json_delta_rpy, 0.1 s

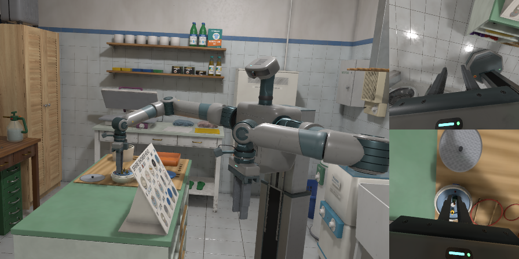R 582 -541 65, 0 0 -100, -53 -85 0, 17. L 437 393 200, 0 0 -100, -17 -99 0, 44. Base. Camera 1033 1199 640, -45 -87 -18, -89 45 5

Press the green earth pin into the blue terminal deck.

{"right": {"grip": 0.14}}
